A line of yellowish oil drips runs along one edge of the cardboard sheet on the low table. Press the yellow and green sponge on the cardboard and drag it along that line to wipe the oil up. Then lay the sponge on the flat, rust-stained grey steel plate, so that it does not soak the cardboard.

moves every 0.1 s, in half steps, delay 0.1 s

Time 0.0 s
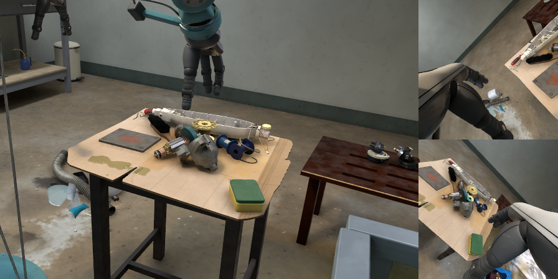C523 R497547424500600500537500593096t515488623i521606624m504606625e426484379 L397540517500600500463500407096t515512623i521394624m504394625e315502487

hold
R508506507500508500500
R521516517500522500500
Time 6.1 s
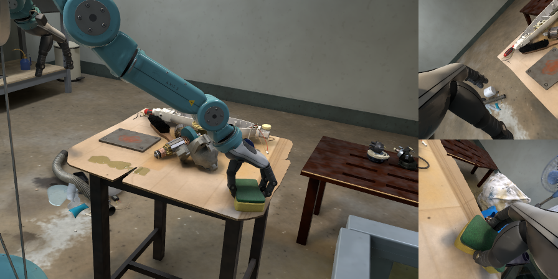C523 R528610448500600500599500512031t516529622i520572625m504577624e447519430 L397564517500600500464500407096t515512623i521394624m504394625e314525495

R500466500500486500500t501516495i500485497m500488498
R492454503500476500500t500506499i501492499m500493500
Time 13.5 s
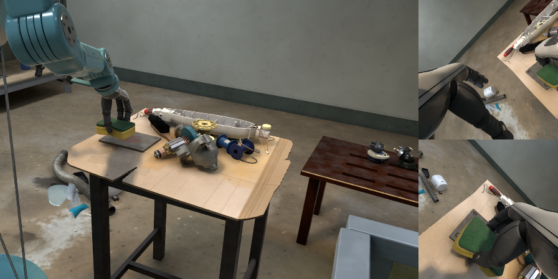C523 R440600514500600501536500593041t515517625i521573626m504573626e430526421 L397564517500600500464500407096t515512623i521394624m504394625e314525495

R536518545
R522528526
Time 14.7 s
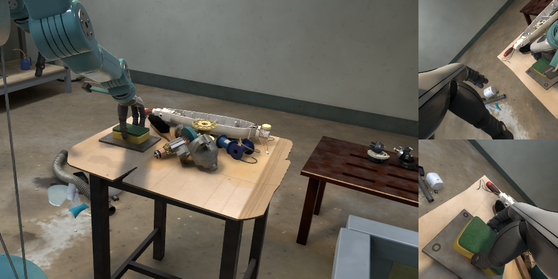C523 R448607523500600501536499593064t515507626i521585627m504586627e433525436 L396564517500600500464500407096t515512623i521394624m504394625e314525495

Rt501483498i500517498m500517498
Rt500493499
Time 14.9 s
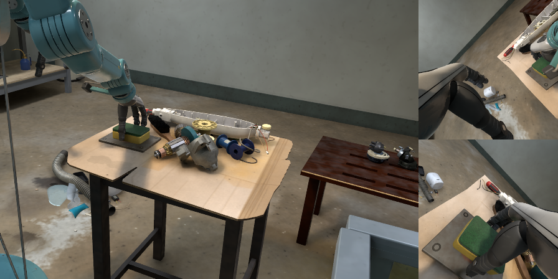C523 R448608523500600501536500593087t515495625i521597627m504598626e433525436 L397564517500600500464500407096t515512623i521394624m504394625e314525495

hold
hold
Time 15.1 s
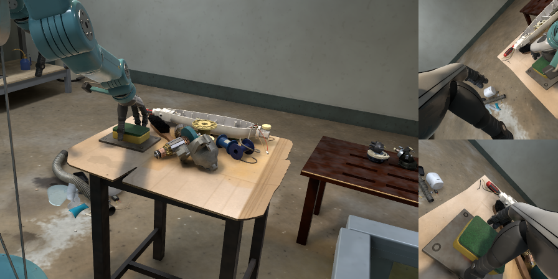C523 R448608523500600501536499593096t515491624i521602625m504603625e433525436 L397564517500600500464500407096t515512623i521394624m504394625e314525495

R500488500
R500464500
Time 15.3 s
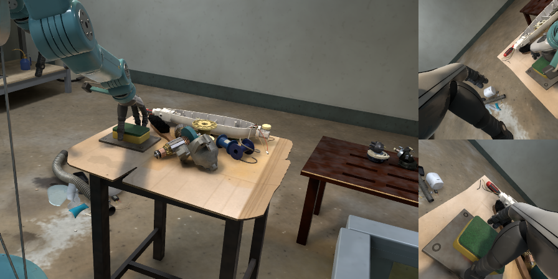C523 R447607523500600501536499593096t515491624i521602625m504603625e433525436 L397564517500600500464500407096t515512623i521394624m504394625e314525495

R502444484
R508430460
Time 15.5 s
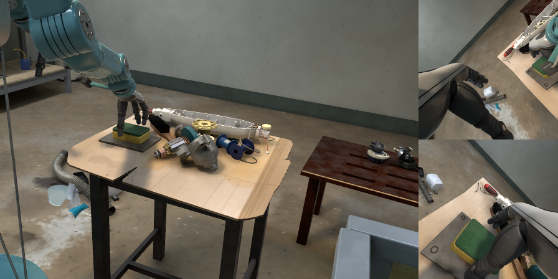C523 R448601522500600501536499593096t515491624i521602625m504603625e435525432 L397564517500600500463500407096t515512623i521394624m504394625e314525495

R512428438
R513432425e537472414
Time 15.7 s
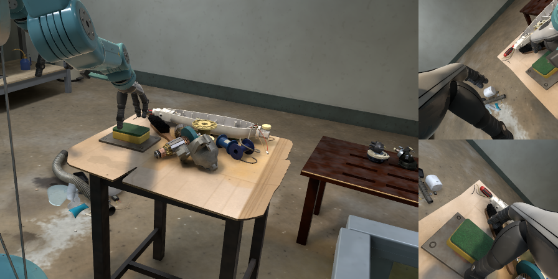C523 R449593516500600501536499593096t515491624i521602625m504603625e438523423 L397564517500600500463500407096t515512623i521394624m504394625e314525495

R513446430e534470423
R511460446e525474443
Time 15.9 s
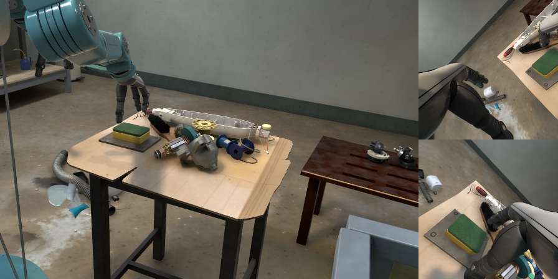C523 R450587508500600501536499593096t515491624i521602625m504603625e441520415 L397564517500600500464500407096t515512623i521394624m504394625e314525495

R507476468e514484467
R502490486e505492487
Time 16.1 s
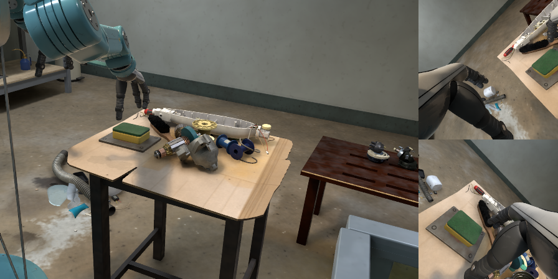C523 R451584504500600501536499593096t515491624i521602625m504603625e443518411 L396564517500600500464500407096t515512623i521394624m504394625e314525495

Re503498499
hold
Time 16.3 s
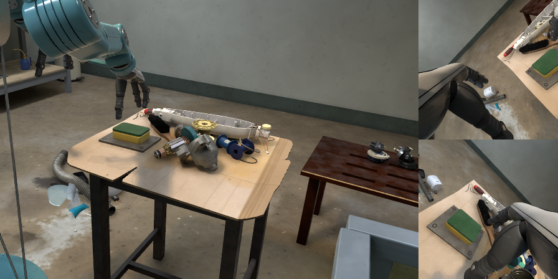C523 R451584504500600501536499593096t515491624i521602625m504603625e443518410 L397564517500600500463500407096t515512623i521394624m504394625e314525495

hold
hold
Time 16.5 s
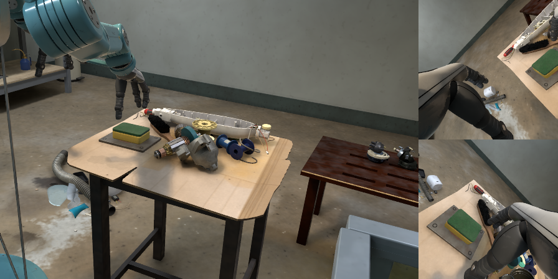C523 R451584504500600501536500593096t515491624i521602625m504603625e443518410 L397564517500600500463500407096t515512623i521394624m504394625e314525495

hold
hold
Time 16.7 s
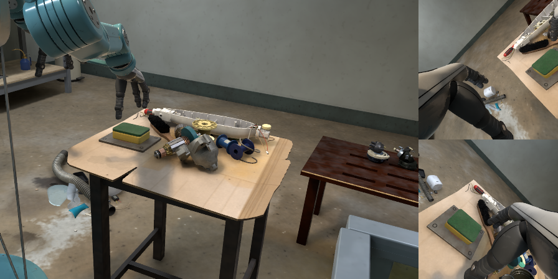C523 R451584504500600501536500593096t515491624i521602625m504603625e443518410 L397564517500600500463500407096t515512623i521394624m504394625e314525495

hold
hold
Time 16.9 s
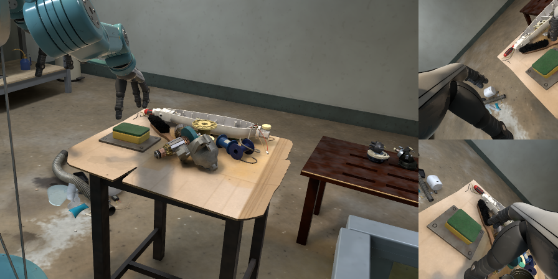C523 R451584504500600501536500593096t515491624i521602625m504603625e443518410 L397564517500600500463500407096t515512623i521394624m504394625e314525495

hold
hold
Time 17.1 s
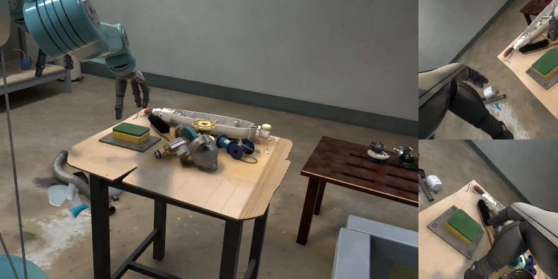C523 R451584504500600501536500593096t515491624i521602625m504603625e443518410 L397564517500600500463500407096t515512623i521394624m504394625e314525495

hold
hold
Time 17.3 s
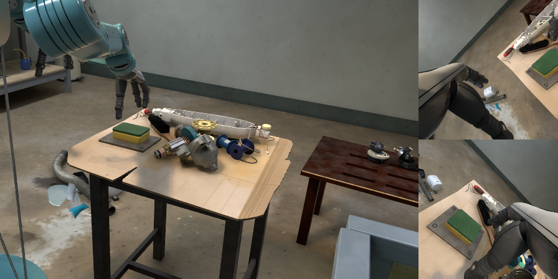C523 R451584504500600501536500593096t515491624i521602625m504603625e443518410 L397564517500600500463500407096t515512623i521394624m504394625e314525495

hold
hold
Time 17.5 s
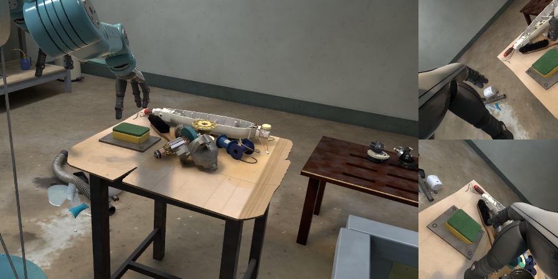C523 R451584504500600501536500593096t515491624i521602625m504603625e443518410 L397564517500600500463500407096t515512623i521394624m504394625e314525495

hold
hold
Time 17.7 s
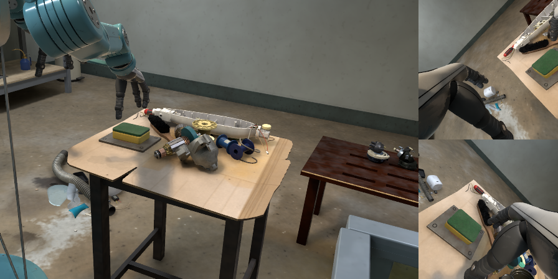C523 R451584504500600501536500593096t515491624i521602625m504603625e443518410 L397564517500600500463500407096t515512623i521394624m504394625e314525495

done
